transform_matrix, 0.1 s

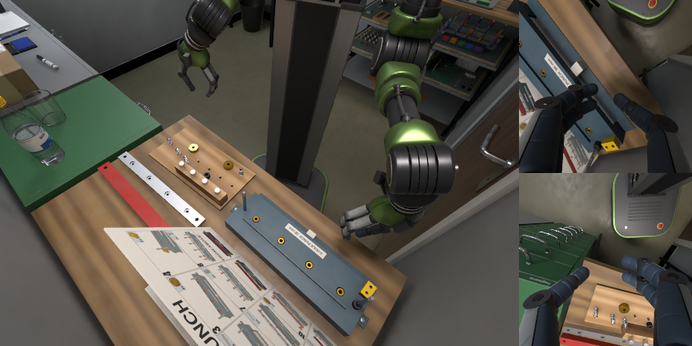R 147 -294 103, 0 0 -100, -5 100 0, 42, tips 0 -30 146, 12 29 147, -12 29 146. L 457 236 76, 13 -34 -93, -32 87 -37, 20, tips 0 19 146, 12 -18 147, -12 -18 146. Base. Camera 733 97 604, -55 -17 -82, -33 95 2
right matrix: -0.999 -0.050 0.000 0.147 -0.050 0.999 -0.005 -0.294 0.000 -0.005 -1.000 0.103; gripper: 0.042; thumb: 0.000 -0.030 0.146; index: 0.012 0.029 0.147; middle: -0.012 0.029 0.146
left matrix: -0.937 -0.325 0.129 0.457 -0.349 0.872 -0.343 0.236 -0.001 -0.366 -0.931 0.076; gripper: 0.020; thumb: 0.000 0.019 0.146; index: 0.012 -0.018 0.147; middle: -0.012 -0.018 0.146
base: 0.000 0.000 0.000

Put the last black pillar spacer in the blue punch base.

right matrix: -0.999 -0.050 0.001 0.147 -0.050 0.999 -0.005 -0.294 -0.001 -0.005 -1.000 0.103
left matrix: -0.778 -0.541 0.319 0.431 -0.628 0.653 -0.423 0.203 0.021 -0.529 -0.848 0.075
